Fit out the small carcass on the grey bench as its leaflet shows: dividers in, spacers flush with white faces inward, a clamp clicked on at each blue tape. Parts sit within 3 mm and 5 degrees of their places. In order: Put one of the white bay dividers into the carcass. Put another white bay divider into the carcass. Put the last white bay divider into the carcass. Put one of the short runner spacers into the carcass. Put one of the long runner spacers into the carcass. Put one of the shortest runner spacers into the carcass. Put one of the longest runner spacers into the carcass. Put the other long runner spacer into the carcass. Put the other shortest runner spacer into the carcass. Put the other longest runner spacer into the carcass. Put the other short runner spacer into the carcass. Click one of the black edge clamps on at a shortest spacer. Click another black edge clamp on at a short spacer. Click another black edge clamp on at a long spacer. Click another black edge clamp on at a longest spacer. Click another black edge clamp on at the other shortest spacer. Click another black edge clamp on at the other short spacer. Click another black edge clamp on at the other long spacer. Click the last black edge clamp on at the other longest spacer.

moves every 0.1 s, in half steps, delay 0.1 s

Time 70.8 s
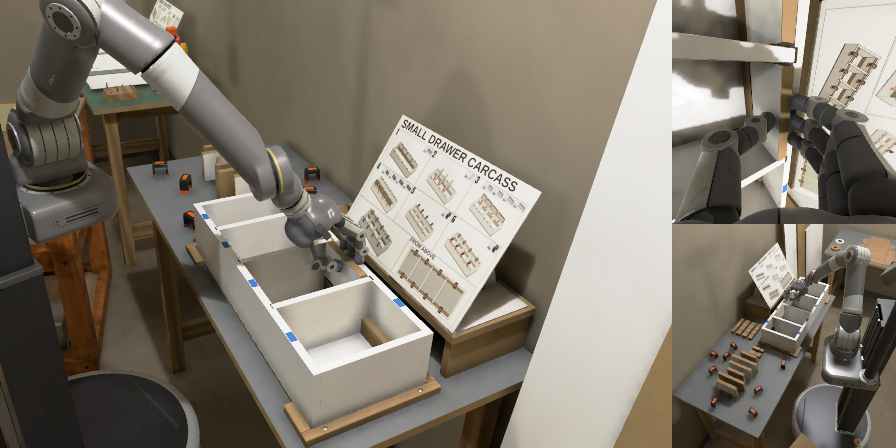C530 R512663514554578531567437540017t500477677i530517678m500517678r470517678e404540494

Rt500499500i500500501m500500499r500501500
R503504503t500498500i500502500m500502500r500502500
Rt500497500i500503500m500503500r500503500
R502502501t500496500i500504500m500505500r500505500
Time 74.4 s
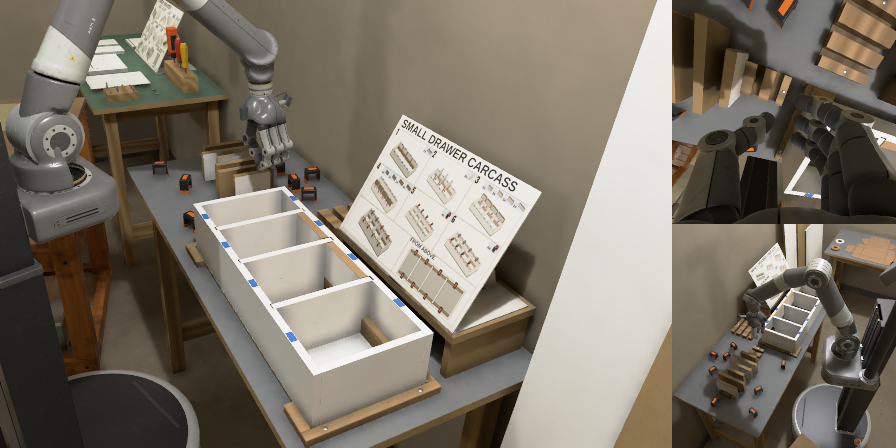C530 R459655612505600496573494432023t500476676i530522678m500522678r470522678e389528571

R454528585509530506500
R462526573509528505500e505514526
R471522552507520504500
R483516531506512502500
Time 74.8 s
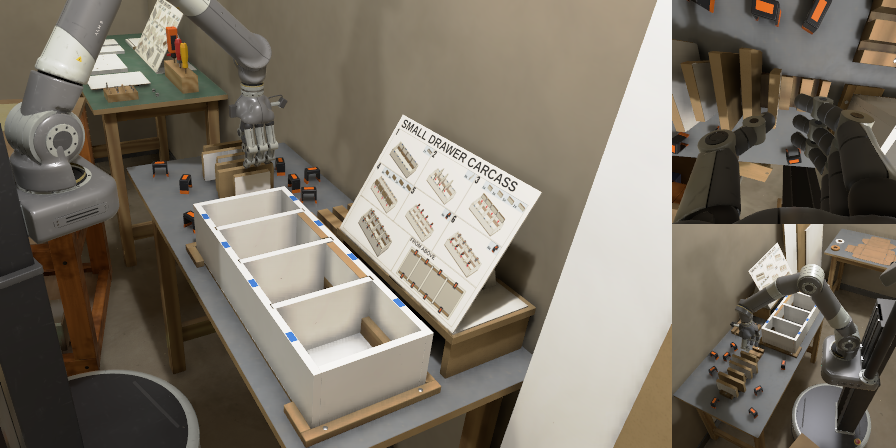C530 R448661632499600501553502415023t500476676i530522678m500522678r470522678e389532580

R492508514
R497500505502502501500
hold
hold
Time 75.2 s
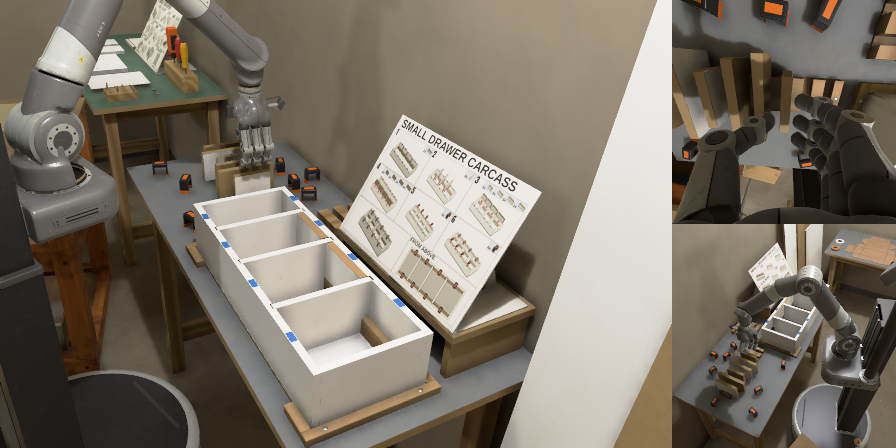C530 R447663635498600503550504413023t500476676i530522678m500522678r470522678e389533582

hold
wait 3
R502500499
hold
hold
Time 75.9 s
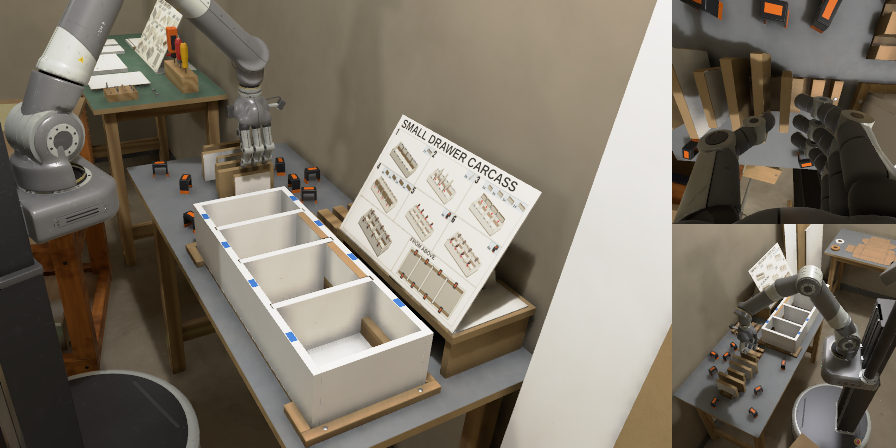C530 R447663635498600503550504413023t500476676i530522678m500522678r470522678e390533581

hold
R500518500
R502536501
R504544501
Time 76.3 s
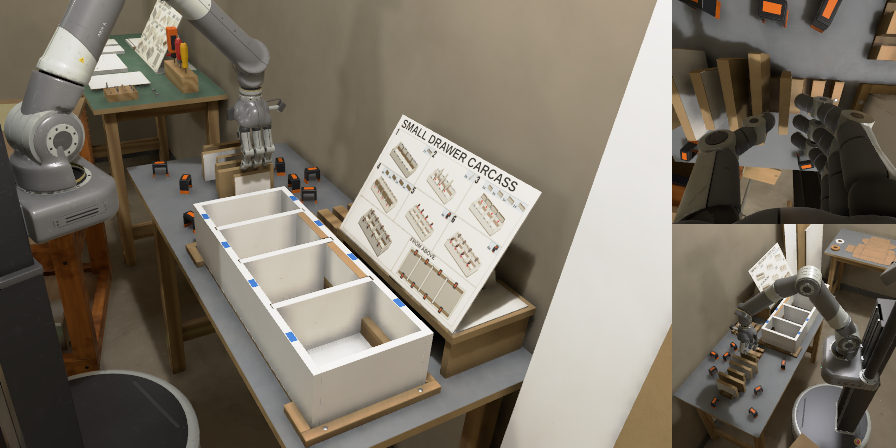C530 R447666635498600503550504413023t500476676i530522678m500522678r470522678e390533582

R502542499
R501538498
R500532500t500504500i500496500m500496500r500496500
R500520500t500505500m500495500r500495500
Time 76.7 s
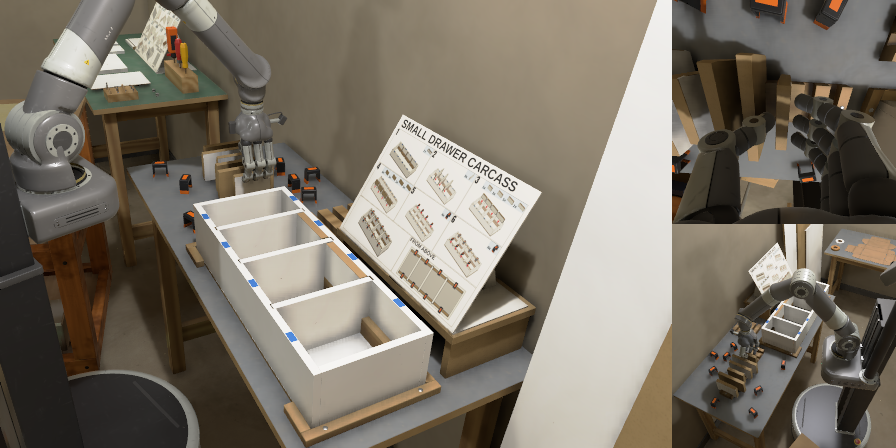C530 R448675635498600503550504413023t500476676i530522678m500522678r470522678e394537586

R500508500i500495500m500495500r500495500
Rt500505500i500495500m500495500r500495500
R500502500t500499500i500495500m500499500r500499500
Rt500503498i500499499m500499499r500499499
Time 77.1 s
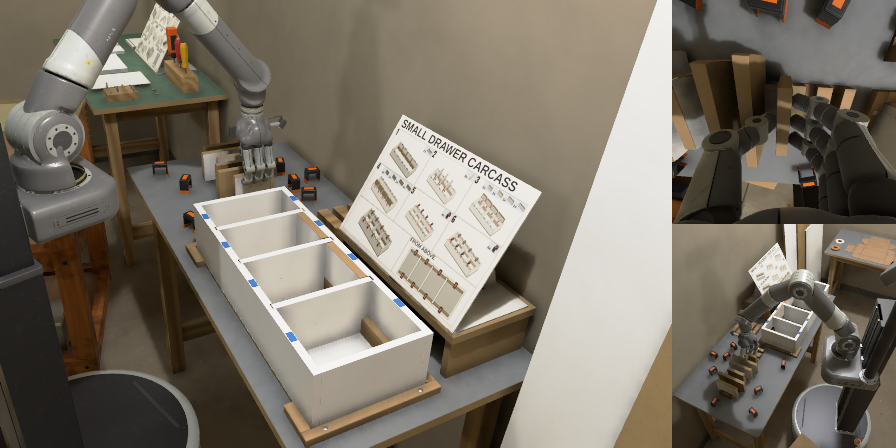C530 R448676635498600503550504413015t500479676i530517678m500517679r470517679e395538587

Rt500508496i500498498m500497498r500497498
Rt500514495i500496498m500495498r500494498
Ri500495498m500494498
R500494500
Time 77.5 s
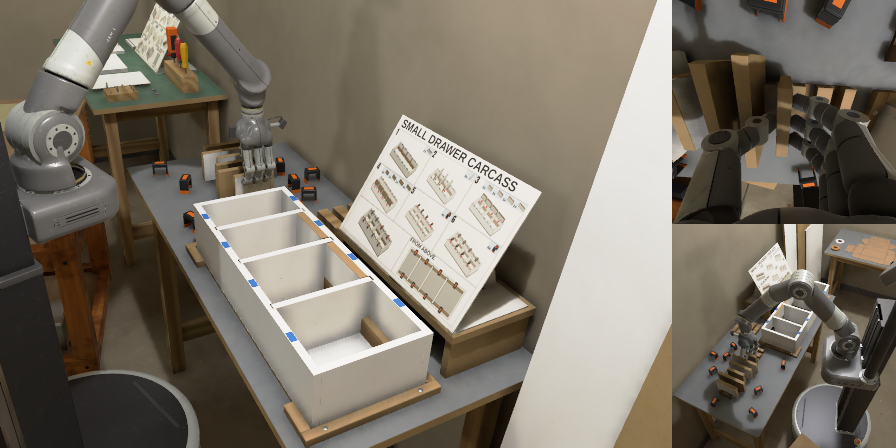C530 R448677635498600503550504413014t500480675i530517678m500517678r470517678e395539587

R500472500i500494498r500493498
R500444500m500493498
R501418498500502500500
R502402494500504500500
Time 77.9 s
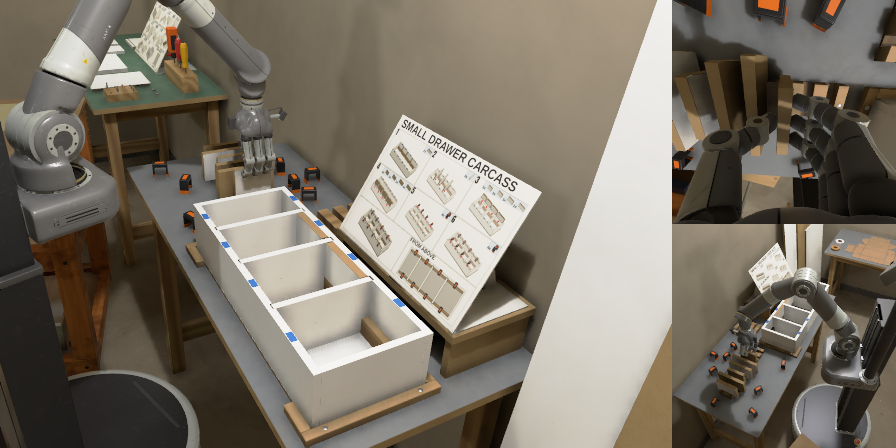C530 R448668635498600503550504413013t500481675i530517678m500517678r470517678e392536585

R506398487498510499500
R512404478498518501500
R517426467499526502500
R522448458500532500500
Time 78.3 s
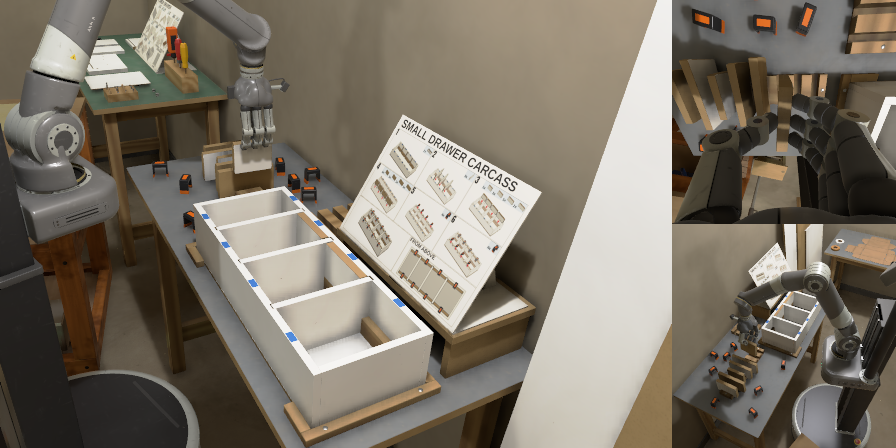C530 R450647631499600503540504409013t500481675i530517678m500517678r470517678e385528576

R523464452498534499500
R523472452498536501500
R523480454499536502500
R525482455500536500500
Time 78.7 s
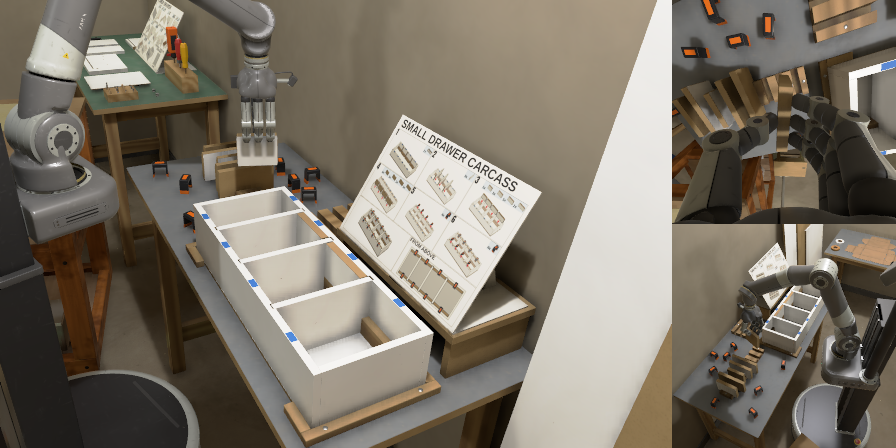C530 R455639621500600503514503401013t500481675i530517678m500517678r470517678e382525570

R523486452498536499500
R523490452498536499500
R525494455500536500500
R523496454500536500500
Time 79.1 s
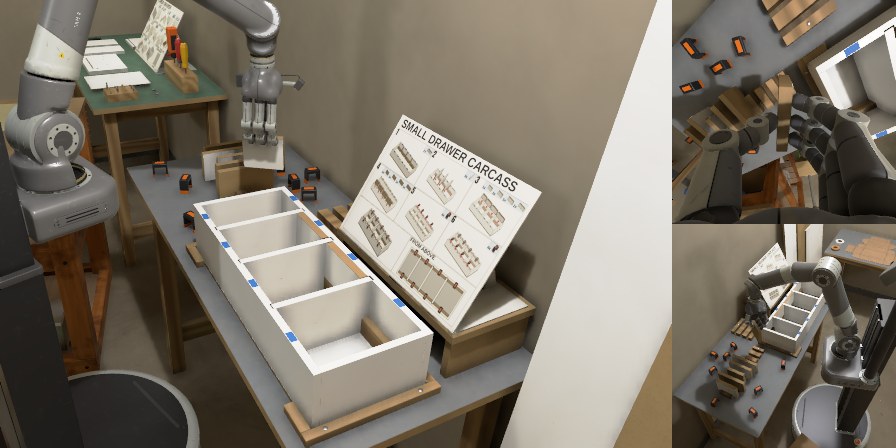C530 R460637610501600503486503401013t500481675i530517678m500517678r470517678e381524567

R523498452498536499500
R523500454498536499500
R523502454498536501500
R523502454500536500500
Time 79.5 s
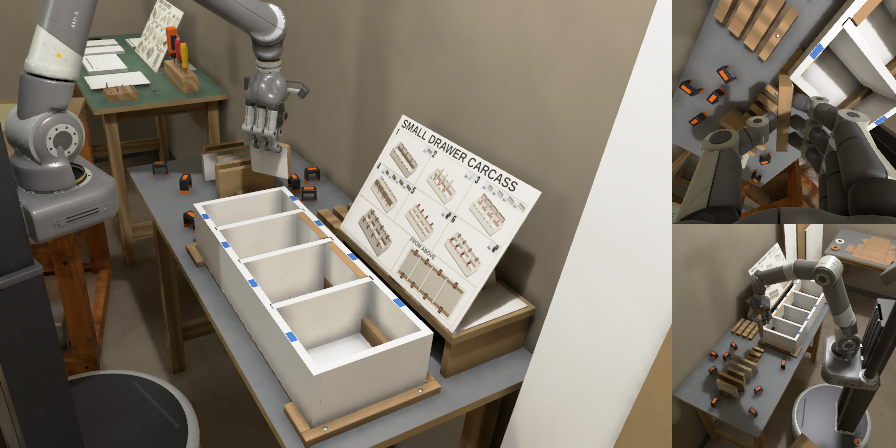C530 R465637600501600502459503409013t500481675i530517678m500517678r470517678e382523565

R523502454500536500500
R523502454500536500500
R525504455498534499500
R523506454498534499500
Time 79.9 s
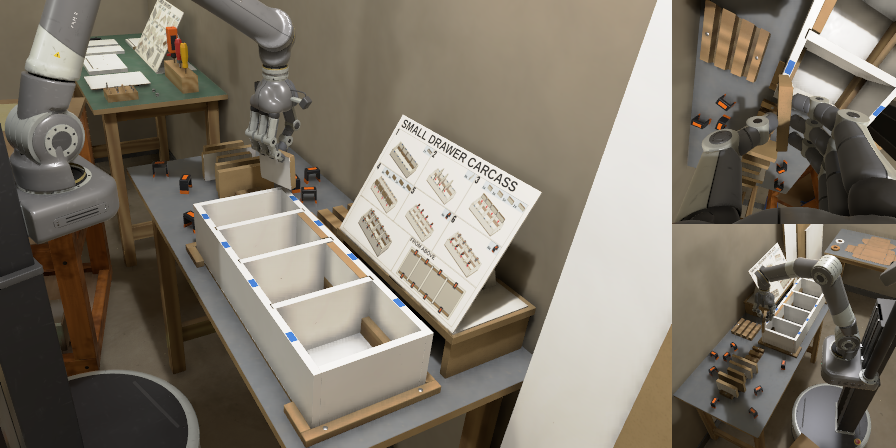C530 R470638590502600502435502424013t500481675i530517678m500517678r470517678e384524564

R523506454500536500500
R522506456500534500500
R518504463500528500500
R511502476500518500500
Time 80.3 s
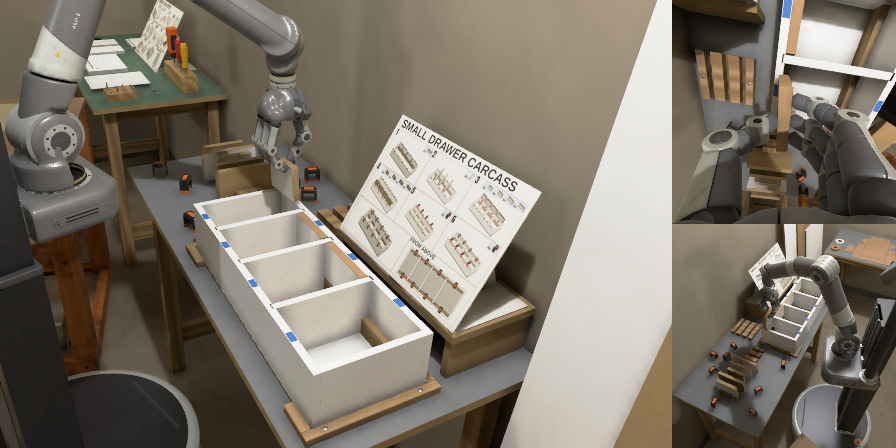C530 R475639580502600501417502444013t500481675i530517678m500517678r470517678e387525565

R506500487498510499500
R503500495
hold
R498500499500500500500
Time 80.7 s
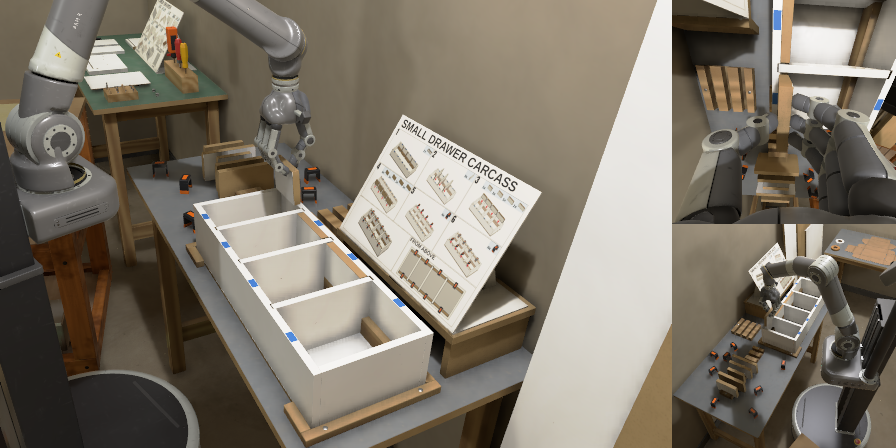C530 R477639577502600500414502450013t500481675i530517678m500517678r470517678e388525565

R498500499
hold
hold
R498502501499500498500t500509497i500495499m500494498r500494498
R495506503497500497500t500508497i500496499m500495498r500495498
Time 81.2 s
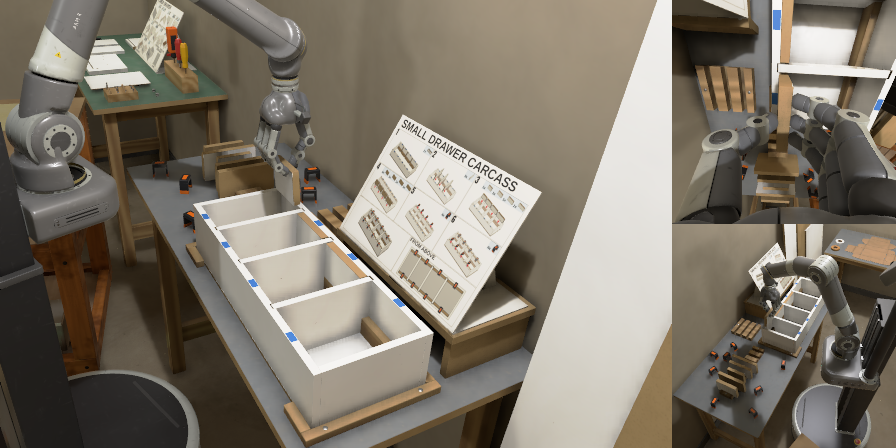C530 R476639577502600500414502450013t500481675i530517678m500517678r470517678e388525565

R497510503495500497500t500507497e498500499
R499512504t500507498m500496499
R499510502r500496499
R498508501t500507498i500497499r500497499
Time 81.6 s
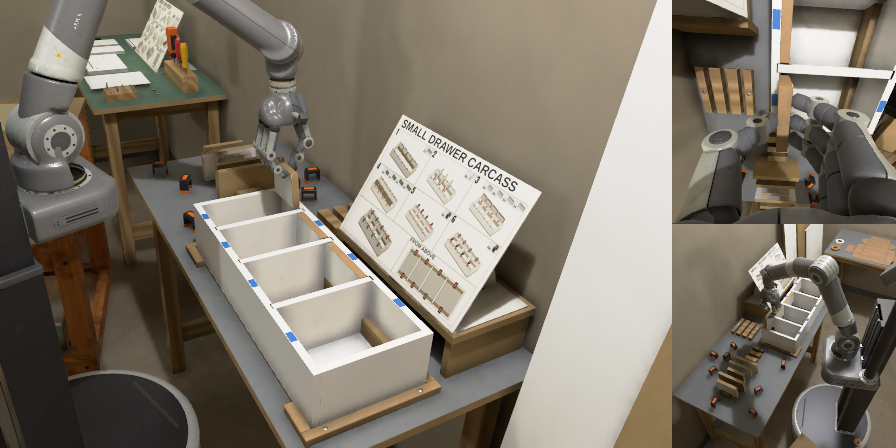C530 R476642578504600498414502450014t500480676i530517678m500517678r470517678e387525566

R501514498504500501500
R505524495507500504500t500506498
R505540495
R504552501
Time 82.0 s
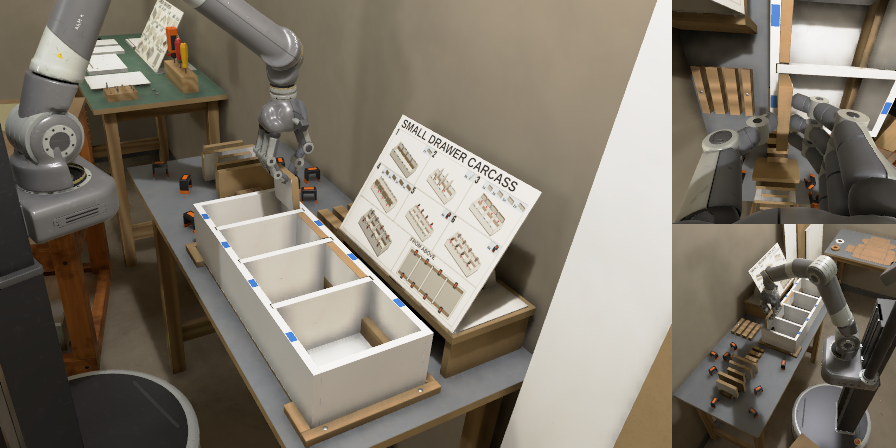C530 R476644577503600499414502450014t500480676i530517678m500517678r470517678e390526566

R501554502502500499500m500497499
R501550502
R501538502
R499526502501500496500
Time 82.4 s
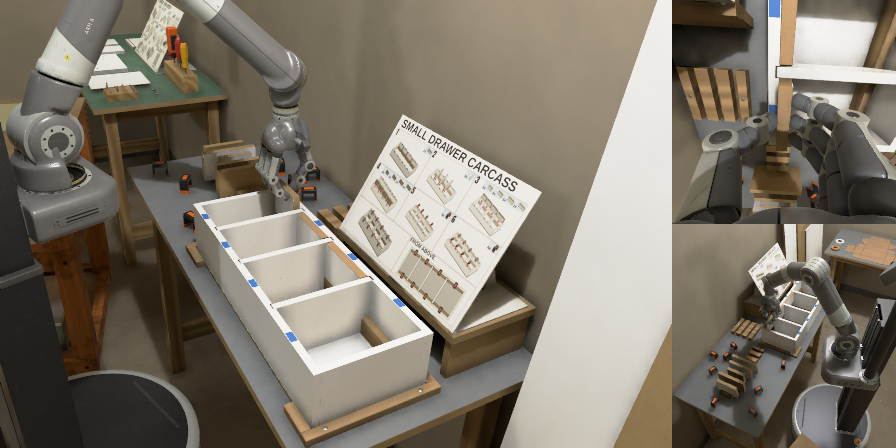C530 R477657577502600501414503450014t500480676i530517678m500517678r470517678e396530570

R498514501509500484500
R494510498515500475500t500504498i500498499m500497499r500497499
R494506498510500484500t500501500i500499500m500499500r500499500
R496504501503500495500t500499501i500501500m500501500r500501500
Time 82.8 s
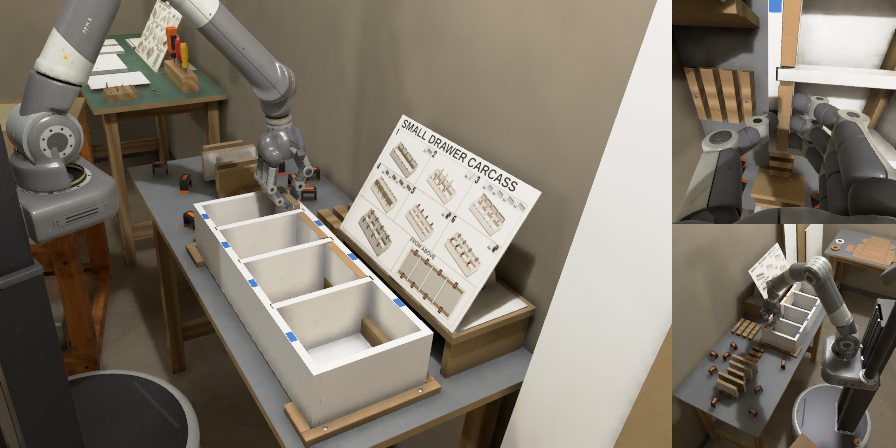C530 R477661577513599507415515450014t500480675i530518678m500518678r470517678e394528567

R498502501t500497501i500502500m500503500r500503500
R496500499t500494501i500504500m500504500r500504500
Rt500493500i500505500m500505500r500505500
Rt500491500i500507500m500507500r500507500
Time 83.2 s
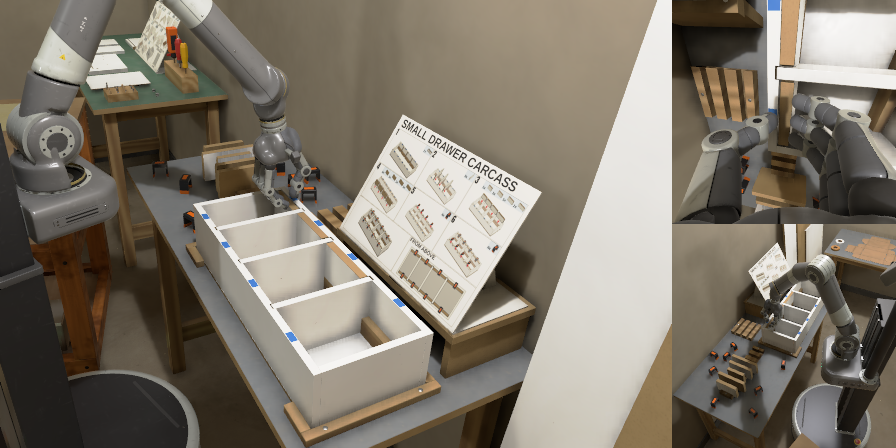C530 R476661577515598509415518451017t500479676i530519678m500519678r470519678e392527565

hold
Rt500497500
R500496500
R500472500497500503500
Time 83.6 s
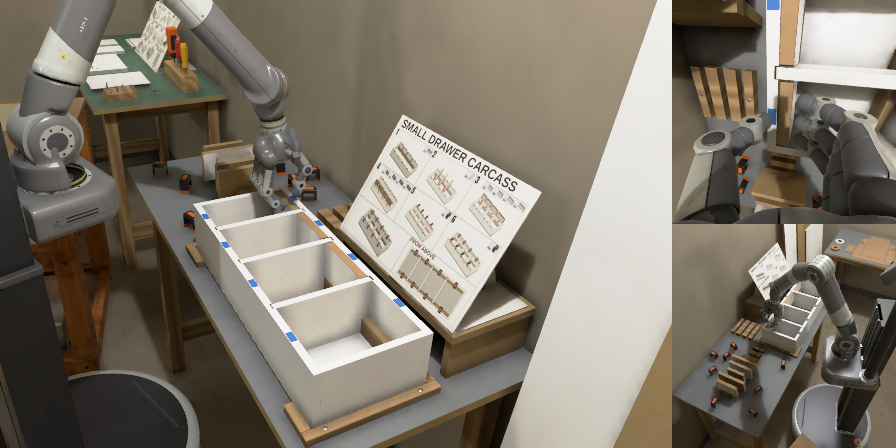C530 R476661577515598509415517450031t500471676i530525678m500525678r470525678e392527565

R498448499496498507500
R494442509495492509500
R490452520495486509500t500504500i500496500m500496500r500496500
R483478539497476505500t500502500i500499500m500498500r500499500
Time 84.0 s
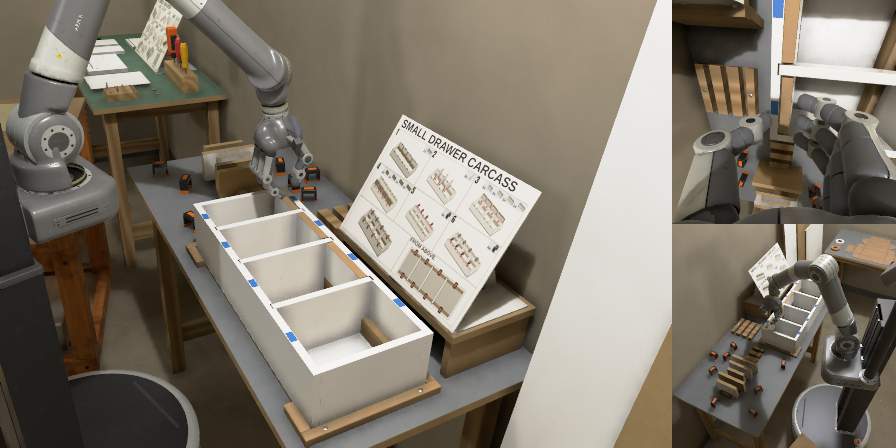C530 R475652578511599507416513448032t500471676i530526678m500526678r470526678e389525564

R476502552498468501500t500505498i500498499m500497499r500497499
R473512555498466501500t500501500i500500501m500499500r500499500
R473512555499464502500t500503499i500498500m500498500r500498500
R473512555499462502500t500501501
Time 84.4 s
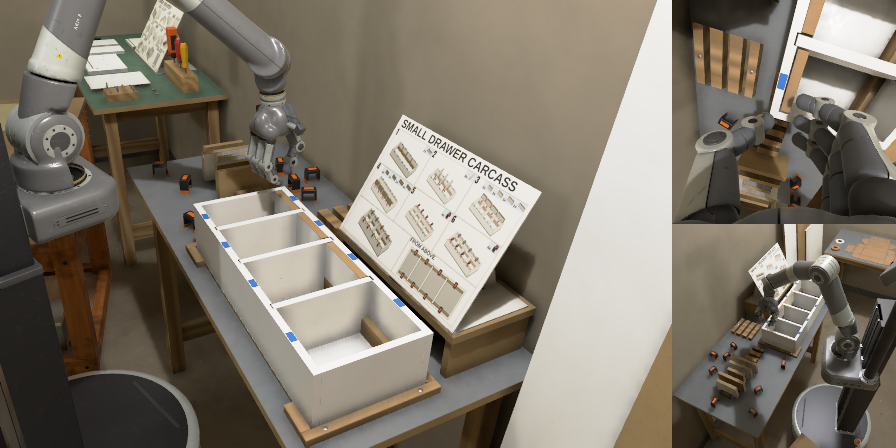C530 R471650588507600506429509430025t500475675i530524678m500523678r470523678e387525565

R471512554499462502500t500501500i500499500
R470512556499464502500t500500501i500499500
R473512555498464499500
R473512555498464499500
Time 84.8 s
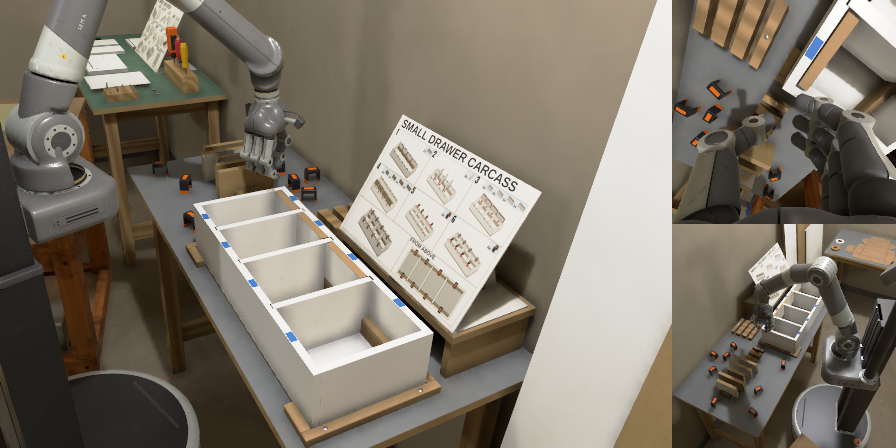C530 R465653599504600507449508414023t500476675i530523678m500522678r470522678e387526568

R472512557499464502500
R472512557499464502500
R473512555500464500500
R471512554500464500500
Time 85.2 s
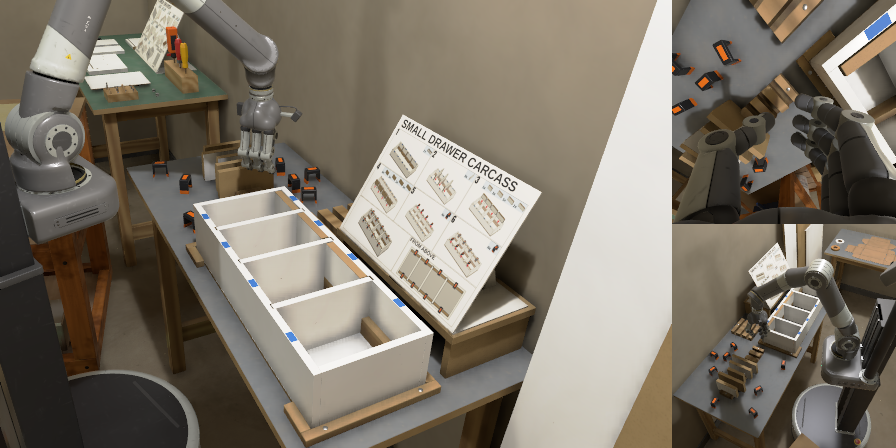C530 R458656613501600506478506403023t500475676i530522678m500522678r470522678e387527572

R471512554500464500500
R473512555498464499500
R473512555498464499500
R473512555500464500500
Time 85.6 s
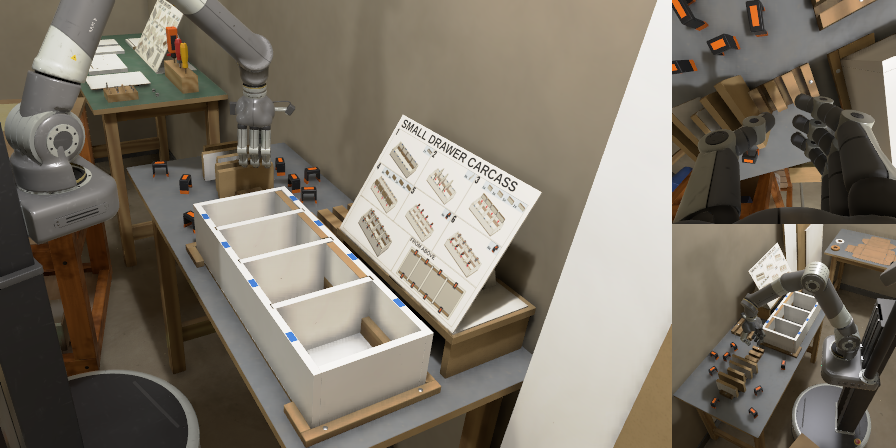C530 R452659625500600505507505400023t500475676i530522678m500522678r470522678e387530577

R471512554500464500500e508512517
R470512556498464499500
R473510553500464500500
R478508542500472500500
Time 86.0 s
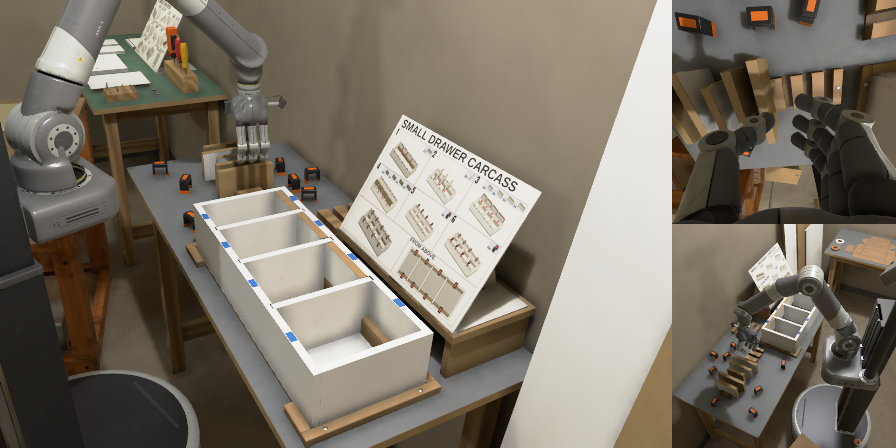C530 R445661637499600503534504406023t500475676i530522678m500522678r470522678e388532582

R484506529500482500500
R491504516500490500500
R497502505500496500500
hold
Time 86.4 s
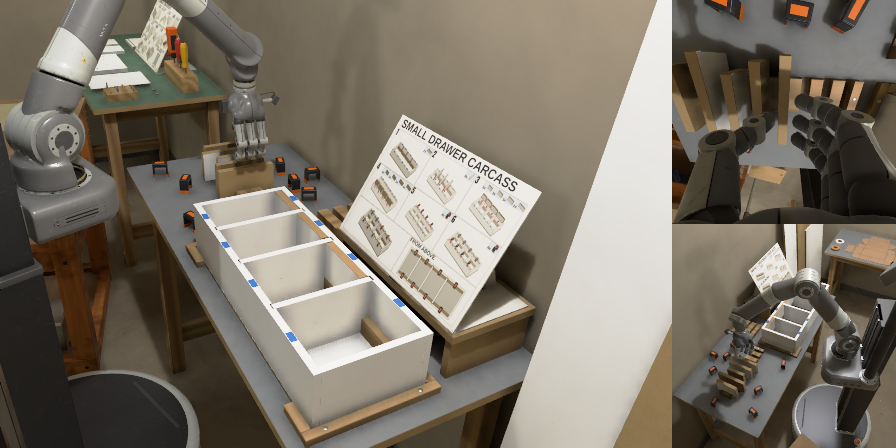C530 R442663645498600503549503413023t500475676i530522678m500522678r470522678e389535585

hold
hold
hold
R502518501
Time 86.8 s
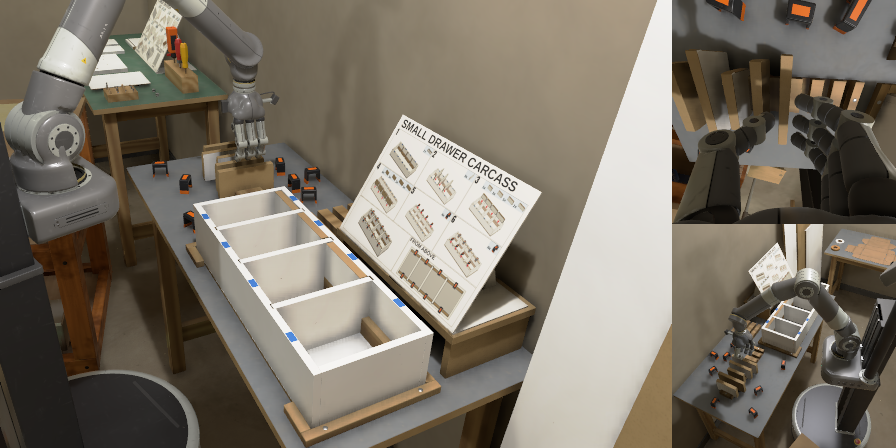C530 R441663645498600503549503413023t500475676i530522678m500522678r470522678e389534585

R502536501
R500542500
R500542500
R500538500
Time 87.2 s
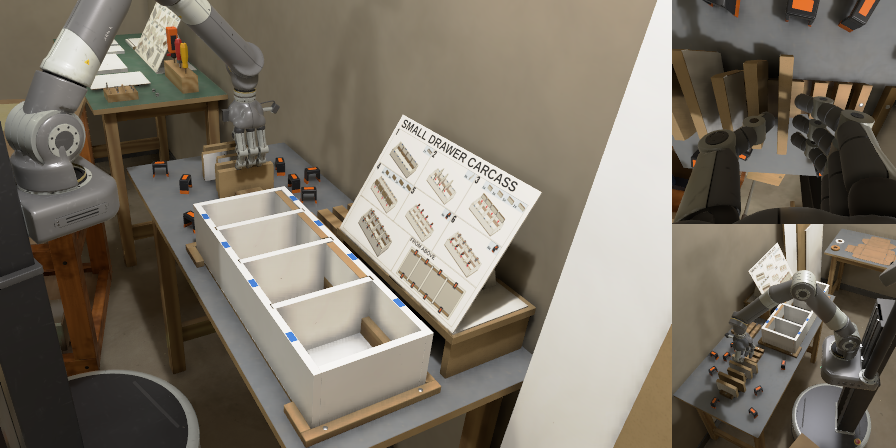C530 R442670645498600503549503413023t500475676i530522678m500522678r470522678e391537587

R500534500t500505500i500496500m500496500r500497500
R500520500t500506500i500495500m500495500r500496500
Rm500495500r500496500
R500502500t500506500i500495500m500495500r500496500
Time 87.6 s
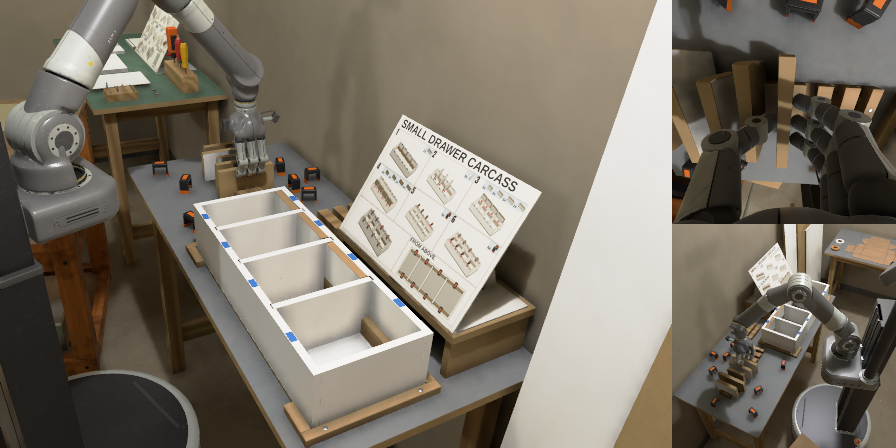C530 R442676645498600503549503413016t500479676i530519678m500519678r470519678e393540590

Rt500500499i500499500m500500499r500496500
Rt500504498m500498499r500499499
Rt500509497i500497499m500496499r500498499
Rt500514495i500494498m500494498r500496498
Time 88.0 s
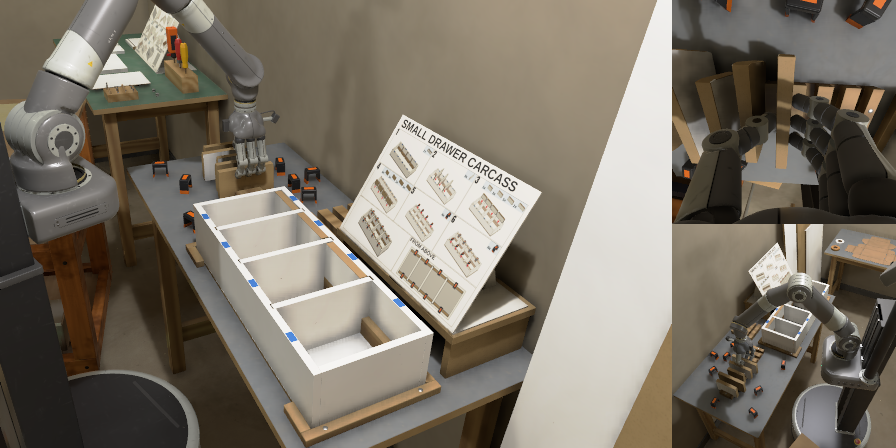C530 R442677645498600503549503413015t500479676i530518678m500518678r470518678e393540590

Rm500493498r500494498
R500496500i500493497
R500472500t500512495
R501440498m500492497
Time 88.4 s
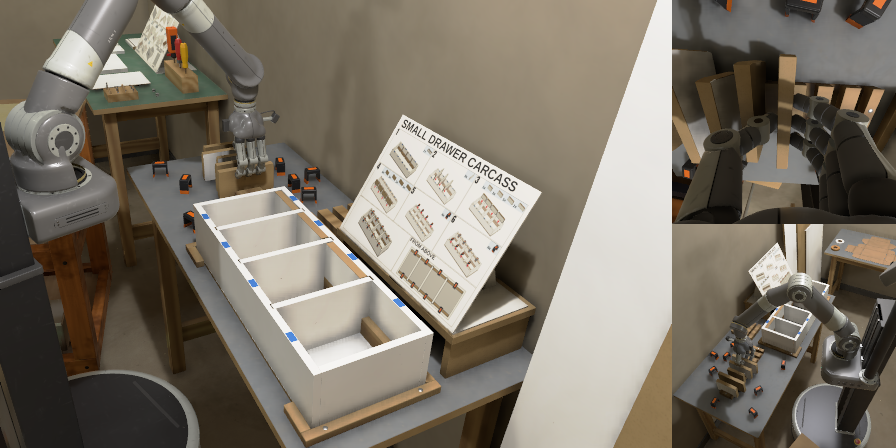C530 R442676645498600503549503413013t500481676i530518678m500518678r470518678e393540590

R501412496
R504396493500498500500
R509394482500494500500
R517400467500490500500
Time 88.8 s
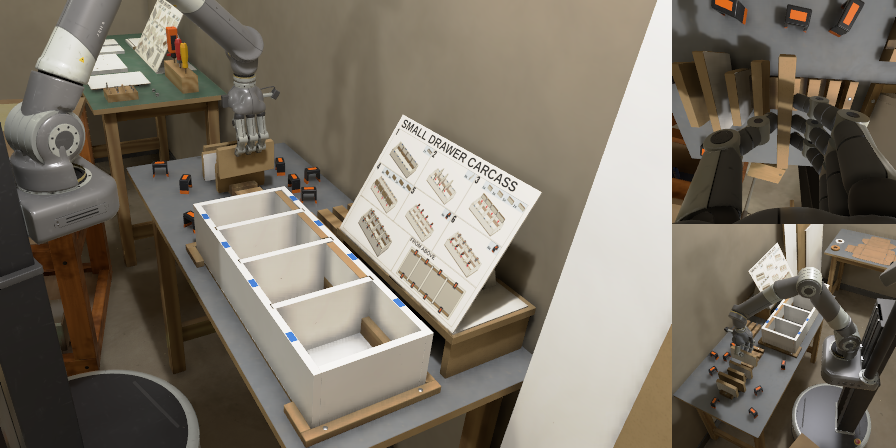C530 R442656644499600503550504414013t500481676i530518678m500518678r470518678e387533583

R531420444499484502500
R543442425498480501500
R550462414498478499500
R552474408500476500500
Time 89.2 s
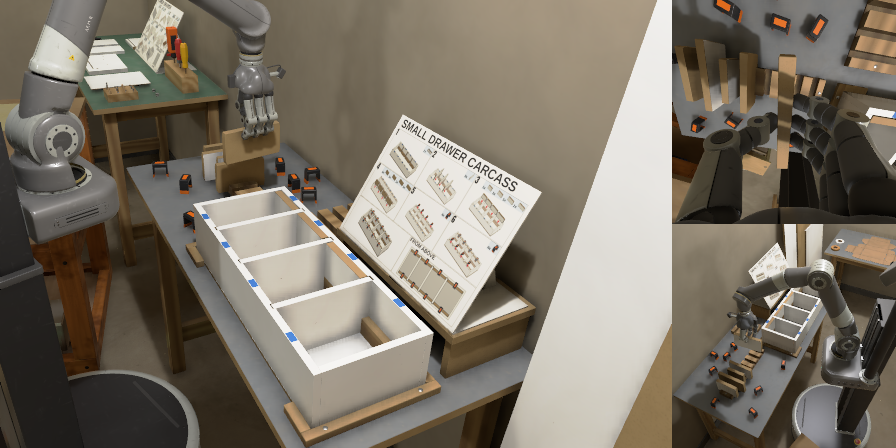C530 R450640630498600503561503421013t500481676i530518678m500518678r470518678e384526572

R551484404498474501500
R553488404498474499500
R552492406500474500500
R553494404498476499500
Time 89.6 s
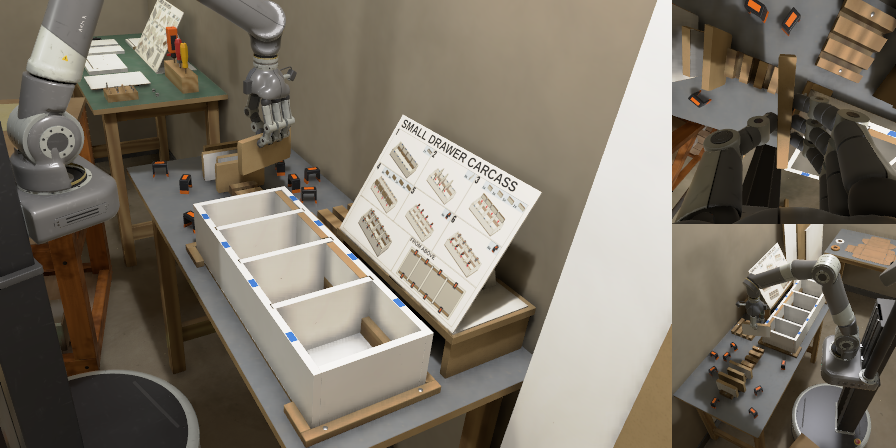C530 R461637609498600503576503435013t500481676i530518678m500518678r470518678e386524563

R553496404498476499500
R554496407498474499500
R552498406498474499500
R553498404498476499500
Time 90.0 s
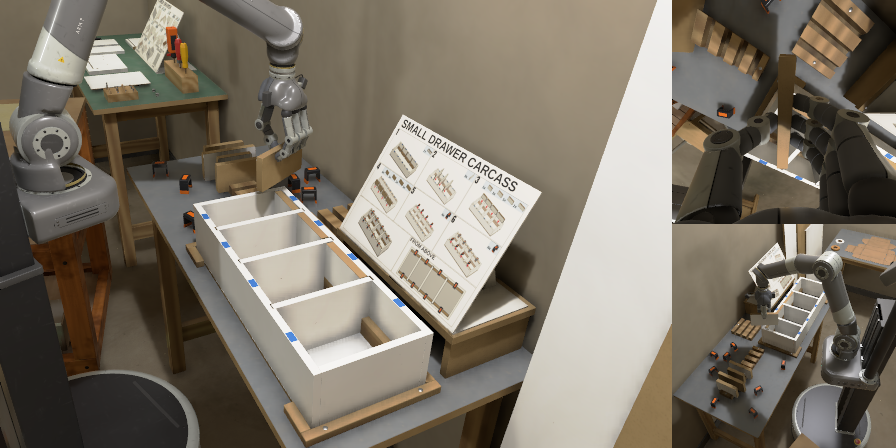C530 R473636588498600502587503451013t500481676i530518678m500518678r470518678e390524558

R553498404500476500500
R553500404500474500500
R553500404499474498500
R553500404499476498500e537512471
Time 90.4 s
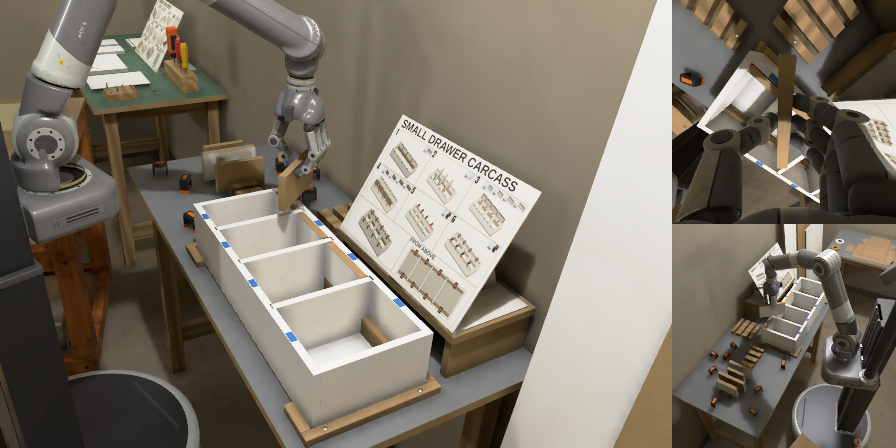C530 R485636566497600501595503469013t500481676i530518678m500518678r470518678e397526553

R552500406498476499500
R553500404498474499500
R552500406501474498500
R550498406501476498500
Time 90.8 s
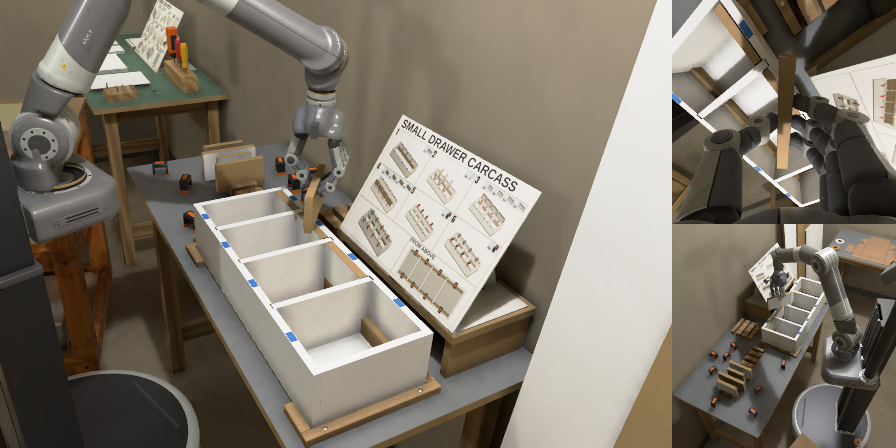C530 R497637545498600500599502488013t500481676i530518678m500518678r470518678e406530547

R551498404498476499500
R553500404499474498500
R552502406501474498500
R550500406501476498500
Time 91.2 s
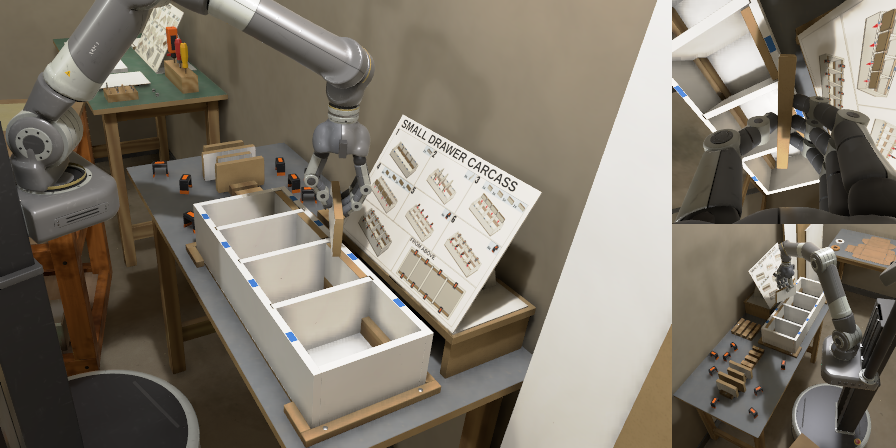C530 R509637523498600500600502508013t500481676i530518678m500518678r470518678e416536539

R552500406499476498500
R552500406498474499500
R552502406500474500500
R552506406501476498500
